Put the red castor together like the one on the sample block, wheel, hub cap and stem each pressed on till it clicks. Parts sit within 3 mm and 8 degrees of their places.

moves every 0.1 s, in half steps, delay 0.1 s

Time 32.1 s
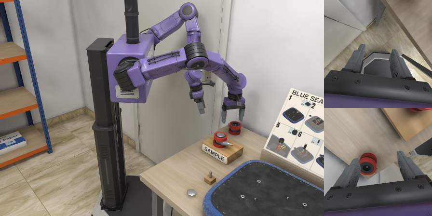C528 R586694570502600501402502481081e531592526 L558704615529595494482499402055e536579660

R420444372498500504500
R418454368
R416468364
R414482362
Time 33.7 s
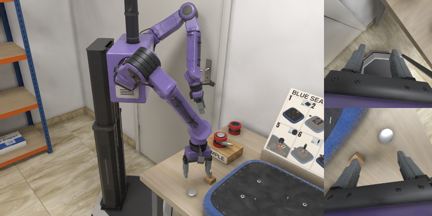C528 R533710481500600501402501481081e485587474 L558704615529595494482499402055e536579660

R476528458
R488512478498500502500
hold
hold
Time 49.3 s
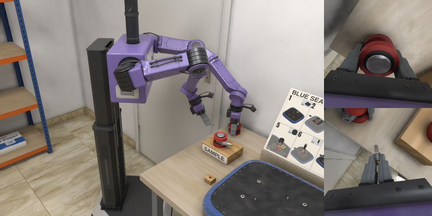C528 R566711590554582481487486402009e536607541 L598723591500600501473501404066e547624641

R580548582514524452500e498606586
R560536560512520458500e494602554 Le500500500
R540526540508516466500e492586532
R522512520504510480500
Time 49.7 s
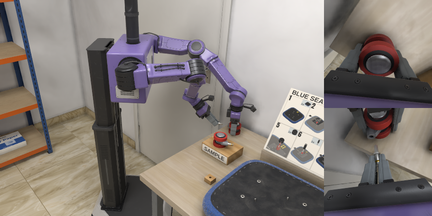C528 R578718602571567478472498404009e535624553 L598723591500600501473501404066e547624641

R508506510502504490500
hold
hold
hold
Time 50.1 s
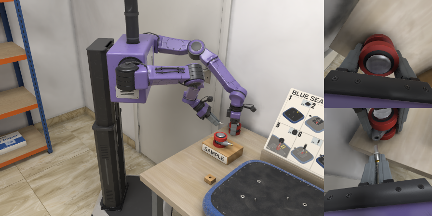C528 R579719603573564478470500404009e535626555 L598723591500600501473501404066e547624641

R514502492e502510486
R526506486e504520474
R534506482e504520470
R532504484e504516478
R532498488
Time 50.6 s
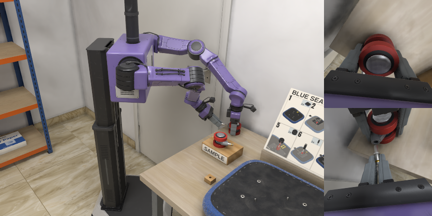C528 R583720601573564477470500405009e535629551 L598723591500600501473501404066e547624641

R530500490
R532498492
R530500490
R528500490
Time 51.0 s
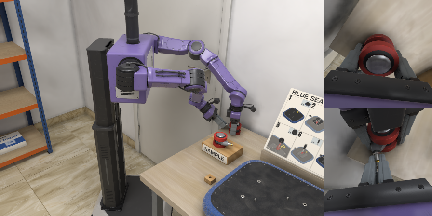C528 R588720600573564477470500405009e535630549 L598723591500600501473501404066e547624641

R530500488
R528500488 L492500502500498502500
R520500488
R508500492
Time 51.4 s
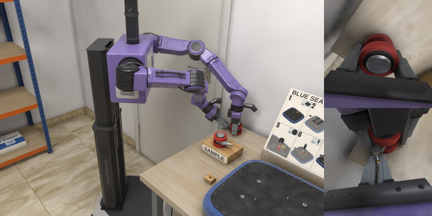C528 R591720600573565478471500404009e535631549 L599723591501600500473500404066e547625641

R494500496
R486500498
R482500502
R484500502
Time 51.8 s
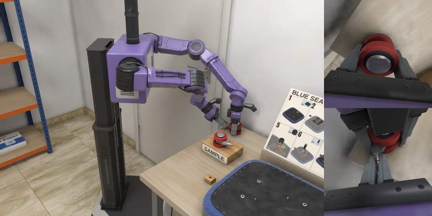C528 R589720599573564478471500404009e535630549 L598723591500600500474500404066e547624642

hold
L502500500
hold
hold
R500500500500500500500 L500500500500500500500
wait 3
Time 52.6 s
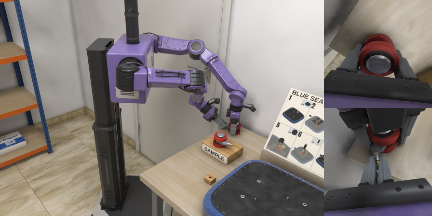C528 R588720600573564478471500404009e535630549 L597723591499600501474500404066e547624642

R500500500500500500531 L500500500500500500520
hold
hold
hold
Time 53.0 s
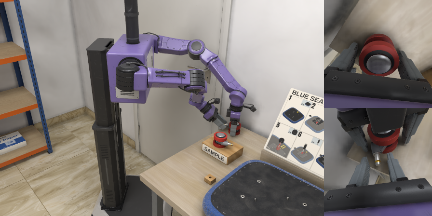C528 R588720600573564478471500404040e535630549 L597723591499600501474500404086e547624642

R492494502 L500492500
R476484508 L502470500500500498500
R460468514 L502444500
R452446516 L502418500
R452430516 L500406500
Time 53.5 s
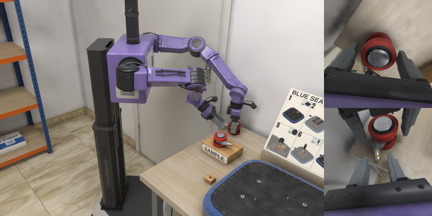C528 R583717601573564478471500404040e536628549 L598717591500600501474501404086e548620643

R458424514500502502500 L498402500
R464430512 L498412500
R474442510 L500428500
R482458506 L500450500
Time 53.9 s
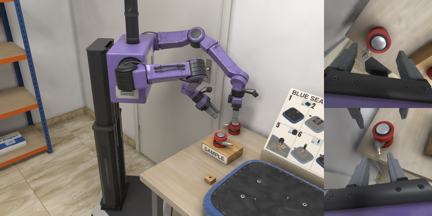C528 R575703604573565478471500404040e536616549 L597699591500600501473501404086e547607647

R492478502 L500474500
hold
hold
R500500500
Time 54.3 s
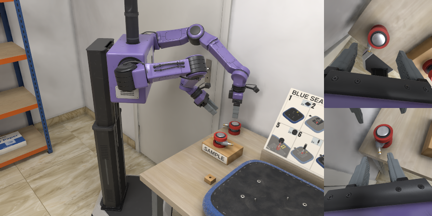C528 R574700604573565478470500405040e536614549 L597695591500600501474501404086e547605648

hold
hold
hold
hold
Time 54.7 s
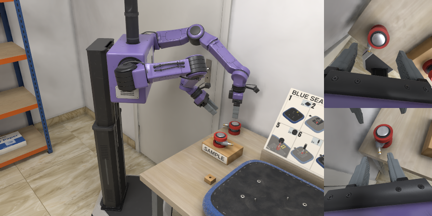C528 R574700604573565477470500405040e536614549 L597695591500600501474501404086e547605648

hold
hold
hold
hold
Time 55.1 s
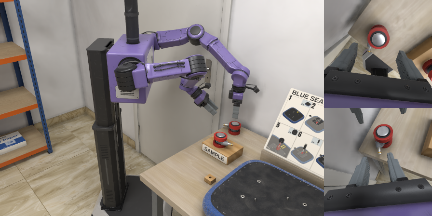C528 R574700604573565477470500405040e536614549 L597695591500600501474501404086e547605648

done
